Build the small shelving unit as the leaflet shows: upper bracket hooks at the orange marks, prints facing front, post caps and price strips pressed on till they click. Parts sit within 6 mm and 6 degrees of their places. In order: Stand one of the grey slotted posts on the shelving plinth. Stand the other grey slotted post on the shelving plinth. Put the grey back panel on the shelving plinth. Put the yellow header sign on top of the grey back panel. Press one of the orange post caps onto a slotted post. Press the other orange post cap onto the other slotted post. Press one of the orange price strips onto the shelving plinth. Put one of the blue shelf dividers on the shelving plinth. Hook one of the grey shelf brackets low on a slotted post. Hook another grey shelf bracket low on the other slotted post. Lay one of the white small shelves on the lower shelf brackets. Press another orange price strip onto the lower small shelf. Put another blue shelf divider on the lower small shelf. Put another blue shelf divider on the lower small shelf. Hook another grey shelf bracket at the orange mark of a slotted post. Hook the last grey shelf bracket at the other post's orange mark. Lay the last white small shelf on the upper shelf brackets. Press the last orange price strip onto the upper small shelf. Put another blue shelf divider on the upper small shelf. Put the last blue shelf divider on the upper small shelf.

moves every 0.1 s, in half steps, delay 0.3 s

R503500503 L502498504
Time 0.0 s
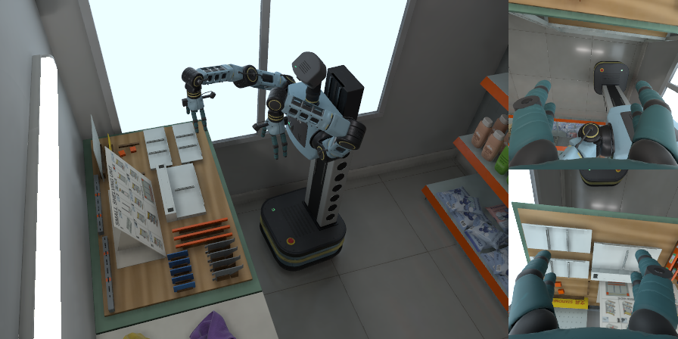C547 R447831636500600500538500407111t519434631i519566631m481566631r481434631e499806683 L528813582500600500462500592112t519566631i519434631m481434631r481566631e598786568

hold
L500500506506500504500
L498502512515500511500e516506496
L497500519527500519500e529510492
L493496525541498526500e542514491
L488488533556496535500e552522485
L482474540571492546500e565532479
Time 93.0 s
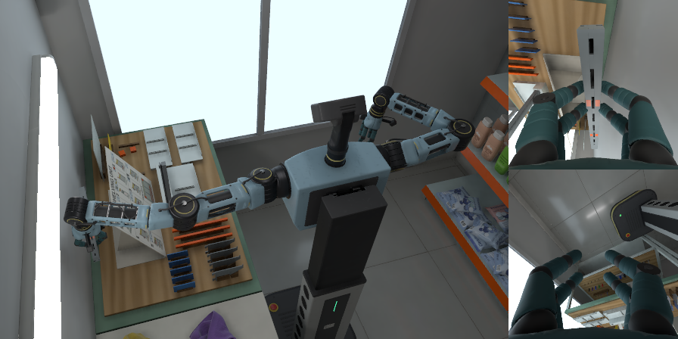C547 R625828610487599502478499402030t519477631i519524631m481523631r481476631e693779561 L375821474491597524407500464013t519514630i519485630m481486630r481515630e455779470

R504458498e500458500 L504454498e499456498
R504462498e500460500 L504458498e499460498
R504468498e503458501 L504464498e499462498
R502476499e500464500 L504472498e502468495
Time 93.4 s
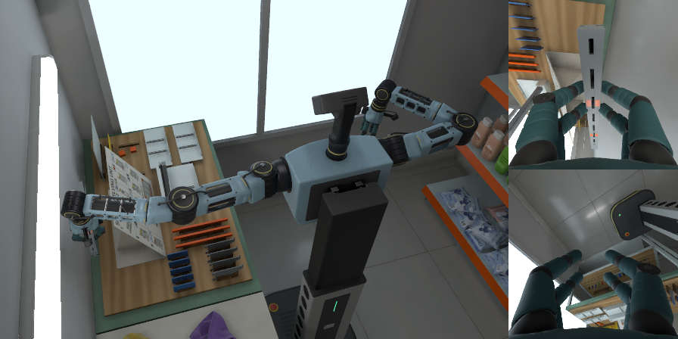C547 R625821611487599502479499402030t519477631i519524631m481523631r481476631e693772561 L375814474491597524407500464013t519514630i519485630m481486630r481515630e455771470

hold
Lt500475487m500540471r500463474
hold
hold
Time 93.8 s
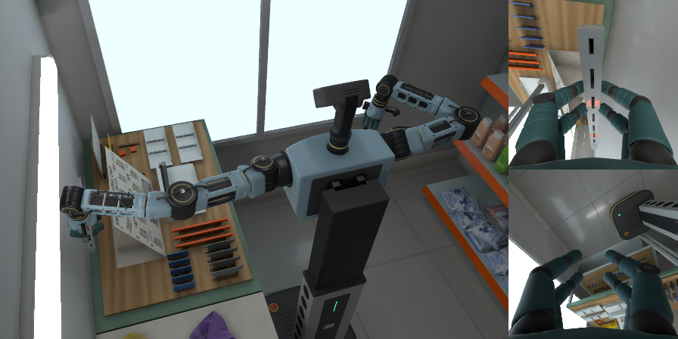C547 R625816610487599502478499402030t519477631i519524631m481523631r481476631e693765561 L375809474491597524407500464013t519514630i519485630m481486630r481515630e455765469

hold
B504499500
B511496500
B519493499
B526491499
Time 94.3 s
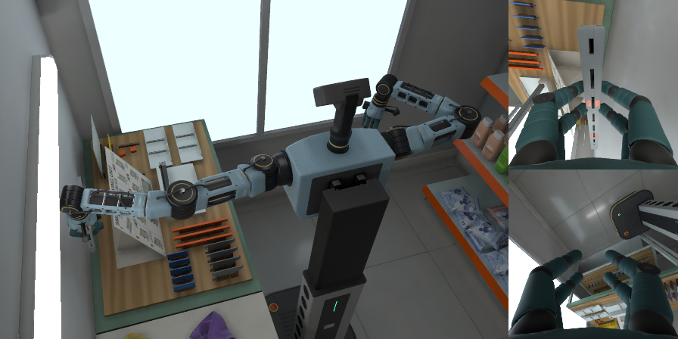C547 R625815610487599502479499402030t519477631i519524631m481523631r481476631e693764561 L375809474491597524407500464013t519514630i519485630m481486630r481515630e455764469

R505504511 B534488500
B540486500
B545484499
B550482499
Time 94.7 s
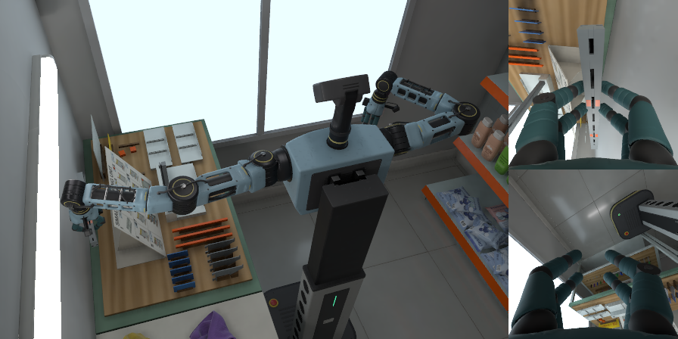C547 R626815617486599503478500402030t519477631i519524631m481523631r481476631e693764569 L375808481491596525407500464013t519514630i519485630m481486630r481515630e456764477

B555481499
B558480499
B559479499
B560478499
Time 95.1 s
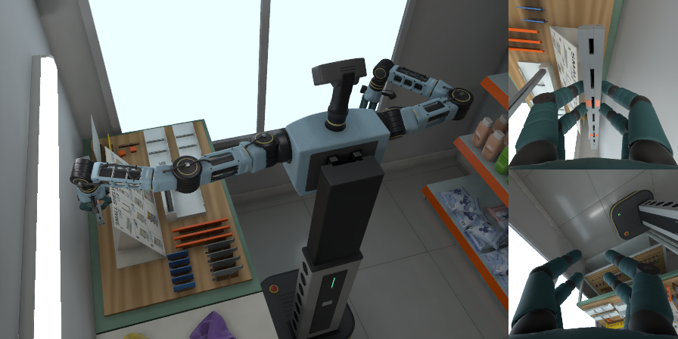C547 R627815639487599503478500402030t519477631i519524631m481523631r481476631e694764590 L376808503491597524407500464013t519514630i519485630m481486630r481515630e457764498

B560478499
B559479499
B557480499
B554481500
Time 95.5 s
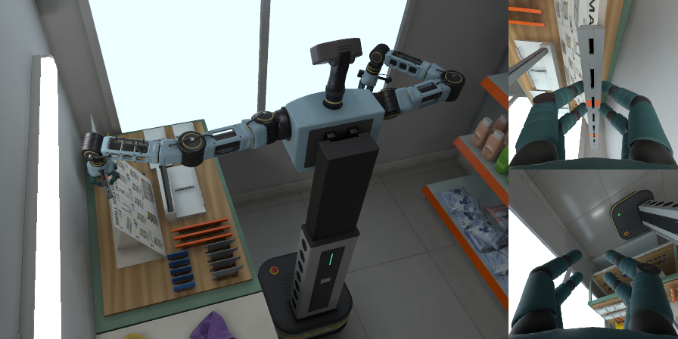C547 R629815671487599502478499402030t519477631i519524631m481523631r481476631e696764624 L377808536491597524407500464013t519514630i519485630m481486630r481515630e458764534

B550482500
B546484499
B540486499
B533488500
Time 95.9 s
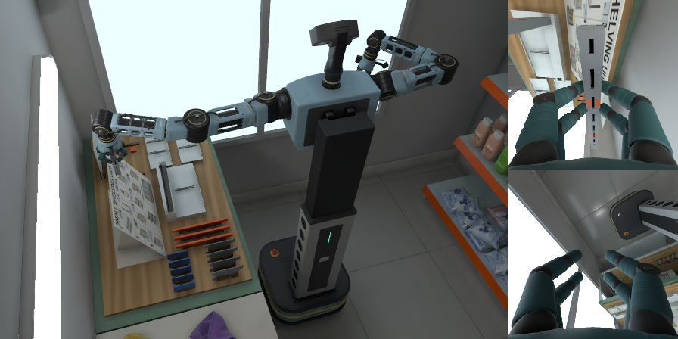C547 R630815694486599502478499403030t519477631i519524631m481523631r481476631e697764644 L378808560491597524407500464013t519514630i519485630m481486630r481515630e459764554

B526491500
B519494500
B511496500
hold
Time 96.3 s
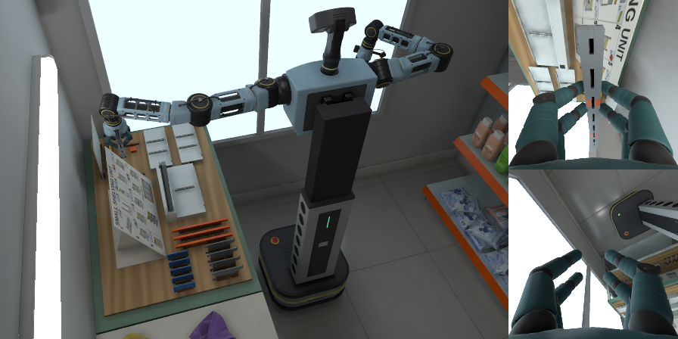C547 R631815713486599502478499403030t519477631i519524631m481523631r481476631e698763662 L379808579491597524406500465013t519514630i519485630m481486630r481515630e460764573

hold
L512498502495506504500
L521498513488512507500
L535500527479520511500
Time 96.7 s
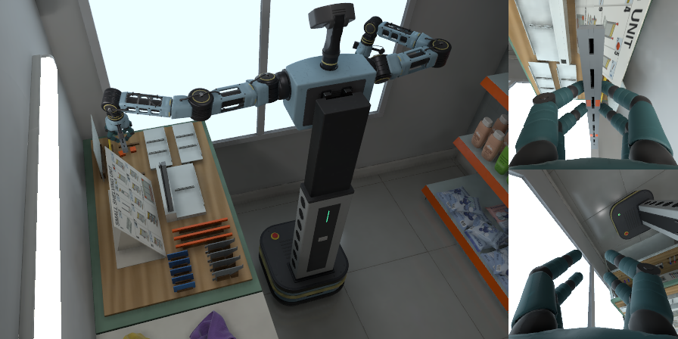C547 R631815719486599502478499403030t519477631i519524631m481523631r481476631e698763668 L379808585491597524406500465013t519514630i519485630m481486630r481515630e460764579

L549500534471524514500
L555502538468528518500
L558502536466530518500
L558502536466532516500
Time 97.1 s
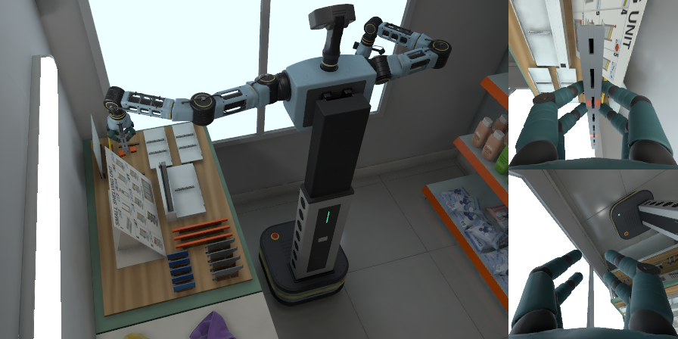C547 R631815718487599503478499403030t519477631i519524631m481523631r481476631e698764668 L381809586489598518405495470013t519514630i519485630m481486630r481515630e463764573

L557502537466532516500
L556502540466532516500
L556504540466532516500
L555504538466532516500
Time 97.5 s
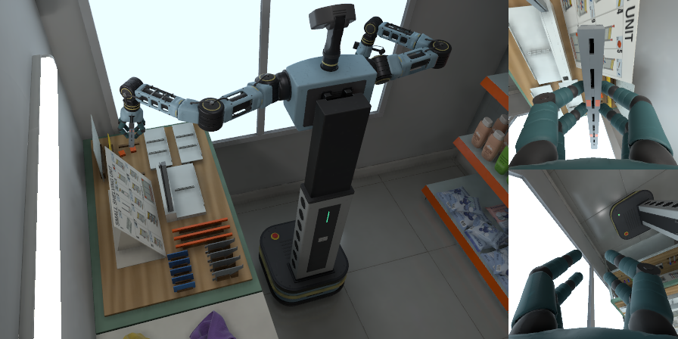C547 R632815718487599502478499403030t519477631i519524631m481523631r481476631e698764668 L389809591481598501403481488013t519514630i519485630m481486630r481515630e471762563

L554504536466532516500
L551504535466530516500t499476488i501539473m501540471r501462473
L546504533466530516500
L539504531464530517500
